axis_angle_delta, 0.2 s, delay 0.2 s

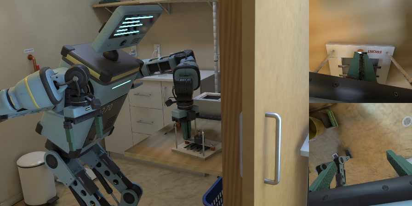R 295 -467 172, 0 0 -100, -19 -98 0, 110. L 489 -48 47, 0 1 -100, 51 86 1, 7. Base. Camera 913 -1279 542, -40 88 -26, 92 40 -7

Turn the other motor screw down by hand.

right position: 0.0 0.0 0.0
left position: 0.0 0.0 -0.1; rotation: -0.01 0.01 -1.00 52.7; gripper: 0.0
base: 0.0 0.0 0.0
